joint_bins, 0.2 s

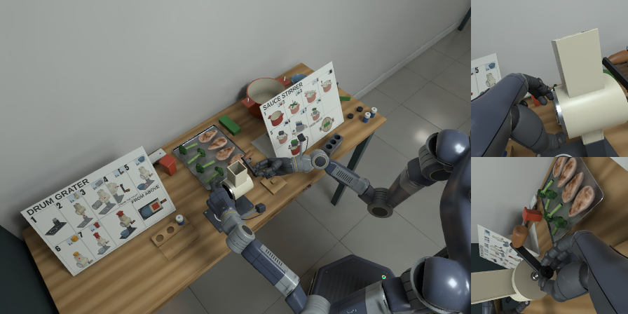R joints -13 19 14 93 38 -46 81, 626 -68 140, 51 85 12, 75 -37 -56, 15, tips 15 32 124, 24 62 125, 6 62 125, -10 43 56, -22 42 51. L joints 26 58 -49 62 81 -42 -17, 701 66 143, 24 -58 -78, -80 33 -50, 55, tips 15 -12 124, 24 -82 125, 6 -81 125, -10 -40 66, -21 -39 60. Torso joints 570. Base. Camera 421 579 1173, 24 -53 -81, -92 -40 -1

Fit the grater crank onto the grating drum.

126 131 129 123 125 132 135 0 129 128 128 128 128 128 127 129 127 128 128 128 128 128 128 128 128 128 128 128 128 128 146 128 128 128 128 128 128 128 128 128 128 128 128 128 128 128 128 128 128 128
